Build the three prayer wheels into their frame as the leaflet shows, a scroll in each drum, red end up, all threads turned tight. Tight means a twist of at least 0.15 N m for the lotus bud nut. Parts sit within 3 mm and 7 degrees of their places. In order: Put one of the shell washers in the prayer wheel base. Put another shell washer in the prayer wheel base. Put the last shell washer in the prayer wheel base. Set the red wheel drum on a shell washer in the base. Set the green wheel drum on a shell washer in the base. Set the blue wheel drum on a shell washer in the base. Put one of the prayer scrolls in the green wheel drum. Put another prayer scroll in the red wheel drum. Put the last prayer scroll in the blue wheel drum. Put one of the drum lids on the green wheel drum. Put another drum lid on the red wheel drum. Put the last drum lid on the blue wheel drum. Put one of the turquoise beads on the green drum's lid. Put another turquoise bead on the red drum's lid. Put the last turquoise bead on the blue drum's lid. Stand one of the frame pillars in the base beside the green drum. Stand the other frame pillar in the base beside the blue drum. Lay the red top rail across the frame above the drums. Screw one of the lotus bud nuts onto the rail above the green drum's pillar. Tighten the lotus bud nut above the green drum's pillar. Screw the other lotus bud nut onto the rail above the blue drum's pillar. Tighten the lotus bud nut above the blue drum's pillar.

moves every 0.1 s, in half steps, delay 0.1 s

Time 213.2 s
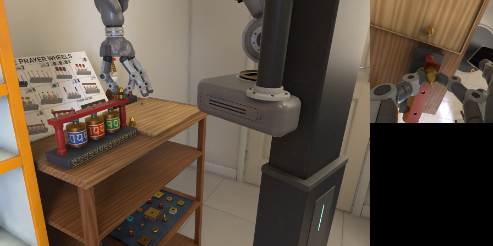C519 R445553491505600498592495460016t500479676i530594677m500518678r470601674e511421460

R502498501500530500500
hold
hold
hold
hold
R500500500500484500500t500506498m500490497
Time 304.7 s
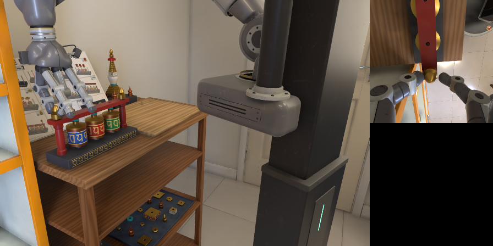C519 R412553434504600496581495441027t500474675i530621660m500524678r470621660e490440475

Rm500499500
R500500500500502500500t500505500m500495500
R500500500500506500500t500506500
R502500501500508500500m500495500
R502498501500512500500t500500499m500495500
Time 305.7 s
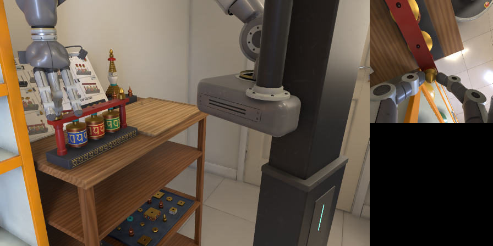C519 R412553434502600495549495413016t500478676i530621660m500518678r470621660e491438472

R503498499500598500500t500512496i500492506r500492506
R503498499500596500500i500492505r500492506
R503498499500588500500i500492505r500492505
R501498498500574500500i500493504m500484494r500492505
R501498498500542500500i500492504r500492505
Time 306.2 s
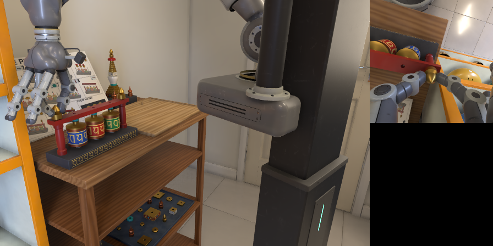C519 R412553434498600496454495411016t500479676i530607670m500518678r470608669e494432463

R501498498500514500500i500493504r500492505
Ri500494503r500493504
Ri500494503r500496502
R501498498499496502500t500509497i500497501m500488495r500499500e501502510
R501498498499484502500t500503499i500501499m500496499r500502499
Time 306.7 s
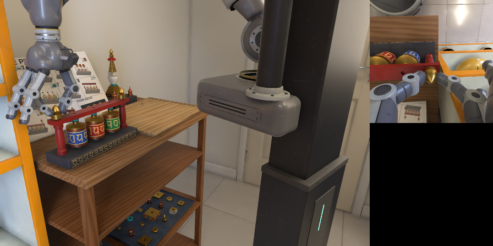C519 R412553434497600496443495418016t500478676i530598675m500518678r470599675e494432463

R503498499500468500500t500499500i500504498m500501500
R501498498501448498500t500498500m500502500
R501500498500434500500t500497500m500503500
R500500500500418500500t500497500m500503500
R499500502500406500500
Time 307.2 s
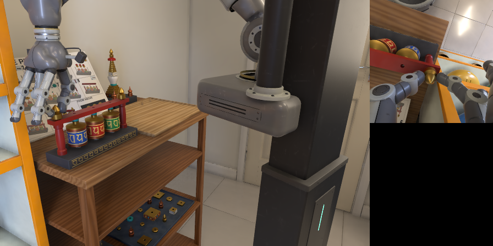C519 R413553434499600495486495401022t500475676i530600674m500520678r470601674e493435468

R499500502500402500500
R500500500500400500500i500506497m500502500r500506497
R500500500500408500500i500514491r500514491
R500500500500422500500i500516490r500514491
R500500500500448500500i500516489r500511492
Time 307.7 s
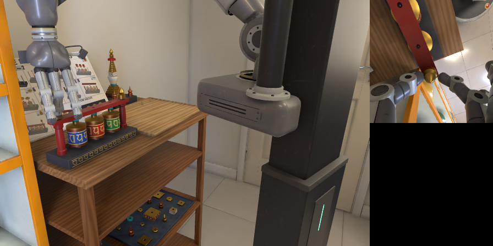C519 R413553434503600496569495428026t500473676i530609669m500523678r470610669e490440474

R500500500501478498500i500511491r500510492
Ri500507494
R500500500500500500500i500503497r500505496
Ri500503497r500505496
Rt500502500i500504496m500499500r500506495
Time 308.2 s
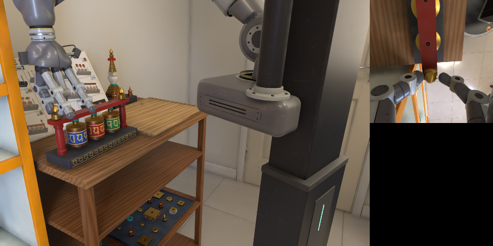C519 R412553434504600497581495441027t500473676i530620661m500524678r470619662e490440475

R500500500500502500500t500506500m500495500
R500500500500506500500
R500500500500508500500t500506500m500495500
R501500498500512500500t500500499m500495500
R503500499500530500500t500504498m500496498
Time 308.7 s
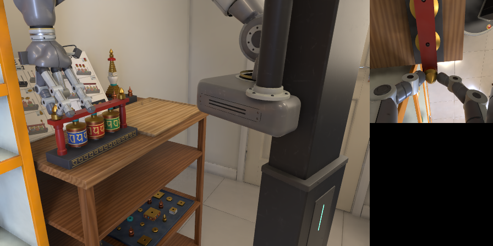C519 R412553434504600497578495437019t500477677i530620662m500520678r470625657e490440474

R503500499500554500500t500509497i500502498m500490496r500497502
R502500501500576500500t500514495i500498502m500484493r500493506e511480472
R502500501500592500500t500514495i500494504m500483493r500493506
R501500498500598500500i500493505r500492506
R501498498500598500500i500494505r500492506
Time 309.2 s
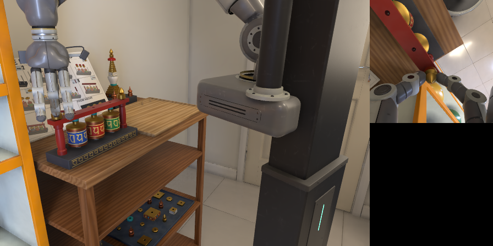C519 R412553434501600495523495403016t500478676i530615665m500518678r470618662e492435468

R501498498500598500500i500492505r500492506
R501498498499588502500r500492505
R501498498499572502500i500497502r500492505
R501498498500542500500r500493505
R501498498500514500500r500492504
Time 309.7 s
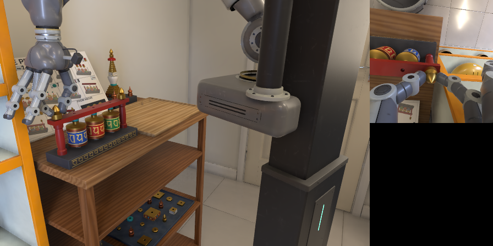C519 R412553434497600496449495414016t500479676i530602674m500518678r470607670e495432462

Rr500495503
Rr500500499
R501498498500496500500t500509497i500502499m500487495r500501500
R501498498500484500500t500503499i500501500m500496499
R501498498500468500500t500499500i500499500m500501500
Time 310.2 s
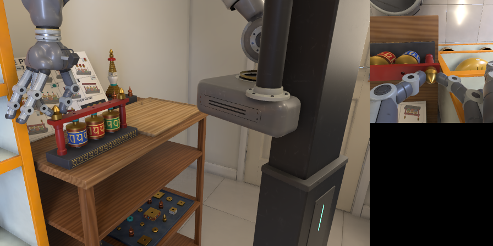C519 R412553434497600496446495416016t500478676i530606672m500518678r470603673e495432462

R501500498500450500500t500498500i500499501m500502500
R500500500500432500500t500497500m500504500
R499500502500416500500t500497500m500504500
R499500502500406500500i500505497r500501499
R500500500500402500500
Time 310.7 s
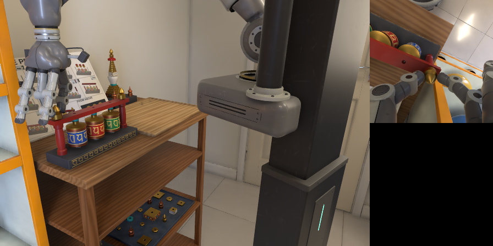C519 R412553434500600495505495400024t500474676i530603674m500522678r470601674e493435468

R500500500500402500500i500509494m500501500r500509494
R499500502500408500500m500501500r500516489
R499500502500420500500i500513490r500517488
R500500500501448498500i500509493r500513490
R501500498501478498500r500509493
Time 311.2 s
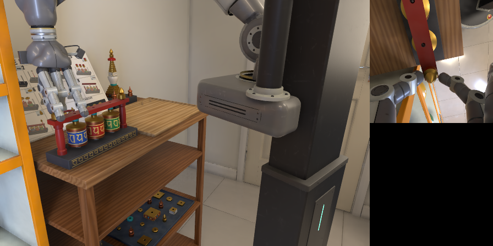C519 R412553434504600496578495437027t500474676i530612667m500524678r470617663e490439473

R501500498500496500500i500506496r500506495
hold
Rt500502499i500510491m500499500r500501499
R502500501500502500500t500506499m500495500
R502500501500506500500t500506500
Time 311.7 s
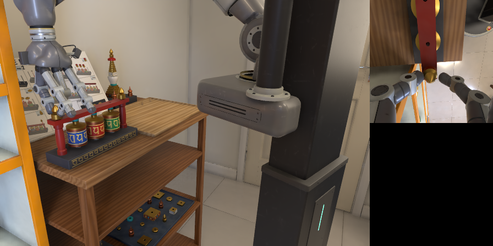C519 R412553434504600497581495441027t500474676i530619662m500524678r470623658e490439473

R501500503500508500500t500502500m500495500
R502500501500512500500t500499500m500495500
R502500501500530500500t500502499m500498499
R500500500500554500500t500507498i500497503m500492497r500499500
R500500500500576500500t500512496i500494505m500487494r500496503
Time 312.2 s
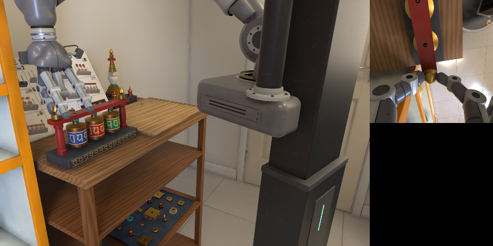C519 R413553435503600496567495426019t500476676i530624657m500519678r470623659e491438472

R500500500500592500500t500513495i500493506m500483493r500492506
R500500500500598500500t500512496i500492506r500493505
R500498500500598500500i500492506r500496503
R500498500500598500500i500492506r500499501
R500498500500590500500i500492505r500501499
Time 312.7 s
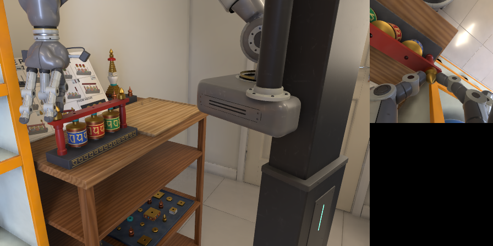C519 R412553434500600495494495400016t500479675i530615664m500518677r470608670e493434466

R500498500499574502500i500492505r500501499
R500498500499542502500i500492505
R503500499500514500500i500492505r500502499
Ri500492504
Ri500493504
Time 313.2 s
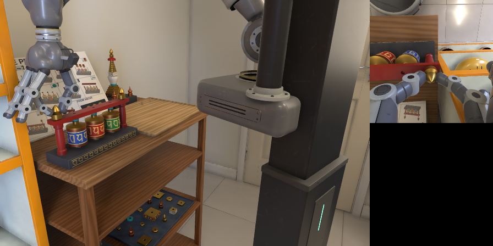C519 R412553435497600496443495418016t500479676i530603672m500518677r470604673e495432461

R504500498500496500500t500508497i500497502m500488496r500502499
R504500498500482500500t500503499i500502499m500496499r500499500
R504500498500466500500t500499500i500504498m500501500r500498501
R504500498501444498500t500498500m500502500
R503500499501428498500t500497500m500503500
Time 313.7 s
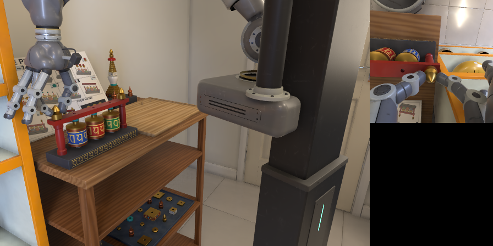C519 R412553435497600495459495409019t500477676i530600674m500520678r470605672e494433464

R500500500500422500500t500497500
R499500502500426500500i500502499m500502500
R500500500500454500500i500506497m500502500r500504498
Ri500511493r500510494
Ri500513491r500513491
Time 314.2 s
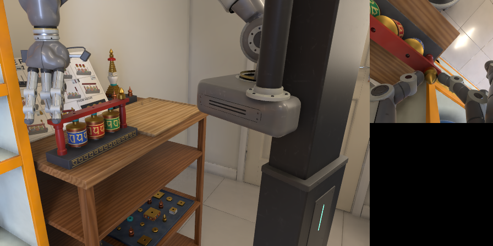C519 R412553434500600495516495401025t500474676i530605672m500522678r470607671e493435468

Ri500512491m500501500r500513490
Rt500504500i500514489m500496500r500512490
Rt500505500i500510492
R500500500500502500500t500505500m500495500
R500500500500504500500t500500499m500495500
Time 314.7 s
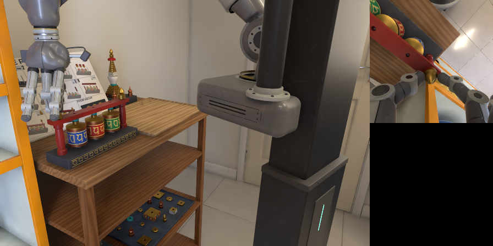C519 R412553434500600495515495401020t500477676i530624658m500520678r470624658e493435468

R500500500500504500500t500501500m500499500
R500500500500506500500t500509497i500498502m500488495r500498501
R500500500500510500500t500518493i500494505m500476489r500495505
R500500500500514500500t500524490i500493506m500467483r500492506
R500498500500518500500i500492506r500492506
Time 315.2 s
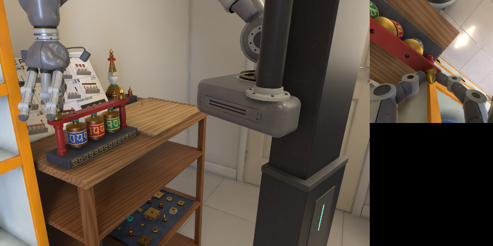C519 R412554434500600495509495401016t500478676i530623659m500518678r470622659e493435467

R500498500500526500500i500492506r500492506
R500498500500532500500i500492506r500492505
R500498500500526500500i500492505r500492505
R500498500500518500500i500492505r500492505
R500498500500514500500i500492505r500492505
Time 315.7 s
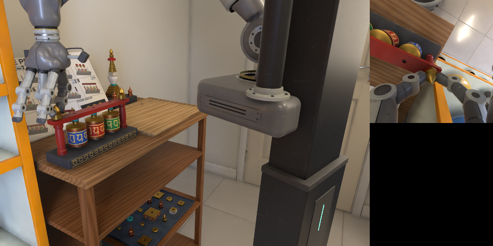C519 R412554435499600495485495401015t500479675i530609669m500518677r470609668e493434465

R500498500500514500500i500492505r500492505
R500498500500514500500i500492504r500492504
R500498500499516502500i500495502r500492504
R500498500499524502500
R500498500500530500500i500496501r500496502
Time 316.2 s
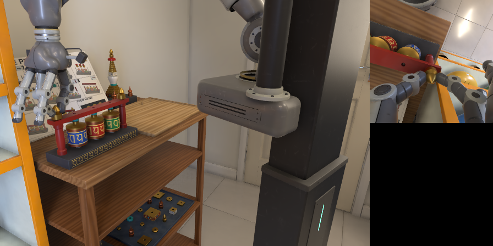C519 R412554435498600495472495404015t500479675i530598675m500518677r470597675e494433464

R500498500500526500500
R503498499500518500500
R504498498500514500500
R504498498500514500500
R503498499500512500500
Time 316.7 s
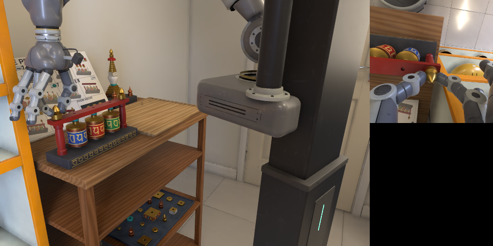C519 R412554435497600495455495411015t500479675i530594676m500518677r470595676e494432463

R501498498500512500500
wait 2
Rt500516494m500475489
Rt500506498m500491497
Rt500499500m500501500
Rt500498500m500502500
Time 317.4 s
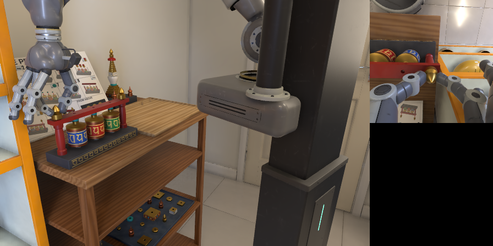C519 R412553435497600496449495414017t500478676i530594676m500518678r470595676e495432462

Rt500497500m500503500
Rm500503500
Rt500498500i500502499r500502499
R502500501
hold
Ri500513493m500501500r500514492
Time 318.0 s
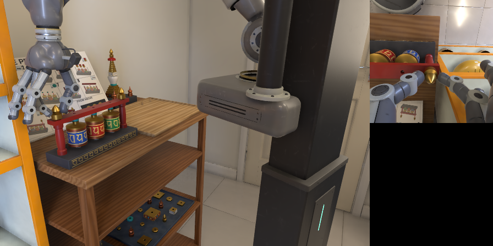C519 R412553434497600496448495415024t500475676i530596675m500522678r470596676e495432462

Ri500516491r500520488
Ri500521487m500502500r500520488
Rt500499500i500513491r500516489
Rt500496500i500509494m500504500r500510492
R511492498501500498500t500488500i500506496m500512500r500506495
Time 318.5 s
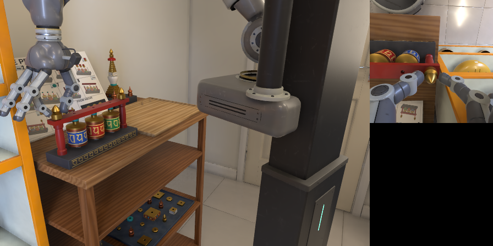C519 R412553434497600496448495415027t500474676i530618662m500524678r470621660e495432462

R526482493t500484500i500505497m500516500
R549464487501500498500i500504496r500502498
R573448483
R590434475504500498500
R598430474505500496500i500505496
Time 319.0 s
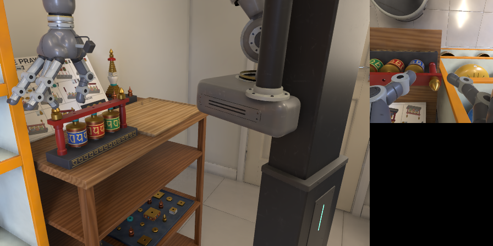C519 R428542431497600498448497415058t500458676i530620661m500540678r470624657e510421457

R593434475t500499500i500505496
R581442479503500495500
R558460485
R535476490
R514490497
